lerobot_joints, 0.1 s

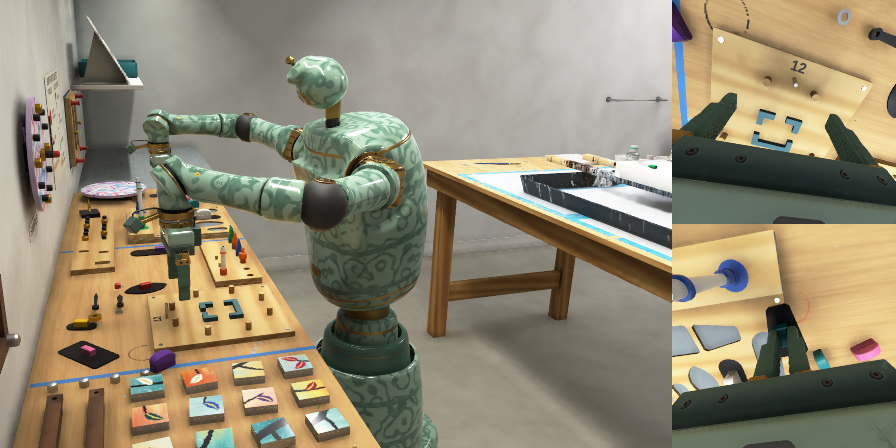R joints 126 79 -108 86 -124 114 -31, 480 -542 84, 1 -1 -100, 0 -100 1, 11. L joints 109 48 -90 91 132 -116 81, 567 281 89, 0 0 -100, 0 -100 0, 110. Torso joints 215. Base. Camera 753 1453 557, -39 -88 -28, -92 40 3
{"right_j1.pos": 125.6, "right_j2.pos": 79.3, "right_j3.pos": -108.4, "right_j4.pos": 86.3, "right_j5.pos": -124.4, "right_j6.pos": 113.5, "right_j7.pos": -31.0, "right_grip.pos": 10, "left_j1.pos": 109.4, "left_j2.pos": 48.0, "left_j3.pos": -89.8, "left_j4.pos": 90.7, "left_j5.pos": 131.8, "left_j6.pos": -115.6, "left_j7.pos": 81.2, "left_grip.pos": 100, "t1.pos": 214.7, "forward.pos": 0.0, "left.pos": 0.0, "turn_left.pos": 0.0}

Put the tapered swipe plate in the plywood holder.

{"right_j1.pos": 123.5, "right_j2.pos": 80.6, "right_j3.pos": -105.5, "right_j4.pos": 91.4, "right_j5.pos": -125.2, "right_j6.pos": 114.8, "right_j7.pos": -5.1, "right_grip.pos": 0, "left_j1.pos": 109.4, "left_j2.pos": 48.0, "left_j3.pos": -89.8, "left_j4.pos": 90.7, "left_j5.pos": 131.8, "left_j6.pos": -115.6, "left_j7.pos": 81.3, "left_grip.pos": 100, "t1.pos": 214.7, "forward.pos": 0.1, "left.pos": -0.1, "turn_left.pos": 0.0}
